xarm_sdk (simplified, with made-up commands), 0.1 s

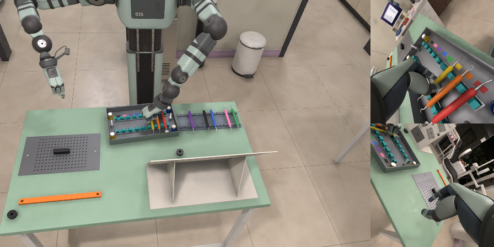R 414 -369 141, 0 0 -100, 94 33 0, 13, tips 12 21 104, 12 58 106, 5 37 62, -8 33 55. L 483 -7 27, -3 12 -99, -13 98 12, 3, tips 12 -28 104, 13 -49 106, 6 -38 54, -8 -36 48. Base. Camera 1339 -84 1048, -62 17 -77, 14 98 11
right.set_servo_cartesian([414.0, -368.5, 140.6, 179.8, -0.2, 109.6])
right.set_gripper_position(140)
right.move_thumb(12.4, 21.3, 104.4)
right.move_index(12.4, 57.8, 105.7)
right.move_middle(5.2, 36.6, 62.4)
right.move_ring(-8.2, 33.5, 55.4)
left.set_servo_cartesian([482.5, -7.0, 26.7, 172.9, -0.7, -172.7])
left.set_gripper_position(29)
left.move_thumb(12.5, -28.1, 104.4)
left.move_index(13.2, -49.4, 105.8)
left.move_middle(5.7, -37.6, 54.0)
left.move_ring(-8.1, -35.5, 48.3)
base.move(0.0, 0.0, 0.0)

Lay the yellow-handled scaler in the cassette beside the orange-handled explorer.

right.set_servo_cartesian([414.2, -368.5, 140.6, 179.8, -0.2, 109.6])
right.set_gripper_position(136)
right.move_thumb(12.3, 21.4, 104.4)
right.move_index(12.6, 57.7, 105.8)
right.move_middle(5.1, 36.7, 62.6)
right.move_ring(-8.1, 33.5, 54.7)
left.set_servo_cartesian([482.4, -7.1, 26.0, 172.9, -0.6, -172.7])
left.set_gripper_position(33)
left.move_thumb(12.5, -27.6, 103.9)
left.move_index(13.2, -49.8, 105.5)
left.move_middle(5.7, -37.6, 53.8)
left.move_ring(-8.1, -35.5, 48.2)
